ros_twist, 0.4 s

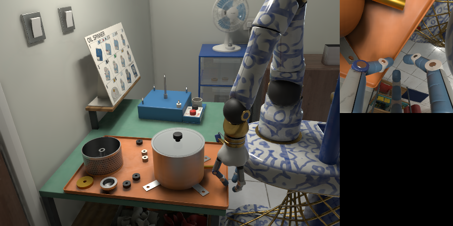R 230 226 21, 0 0 -100, -100 -1 0, 25, tips 0 -15 143, 20 12 146, -20 12 147. Base. Camera 280 899 594, 18 -88 -44, -98 -18 -4

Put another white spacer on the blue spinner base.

twist: {linear: {x: 0.010, y: -0.001, z: 0.044}, angular: {x: 0.00, y: 0.00, z: 0.00}}
gripper: {position: 0.029}
thumb: {thumb_x: 0.000, thumb_y: -0.031, thumb_z: 0.013}
index: {index_x: 0.000, index_y: 0.000, index_z: 0.000}
middle: {middle_x: 0.000, middle_y: 0.000, middle_z: 0.000}
cmd_vel: {linear: {x: 0.000, y: 0.000}, angular: {z: 0.000}}
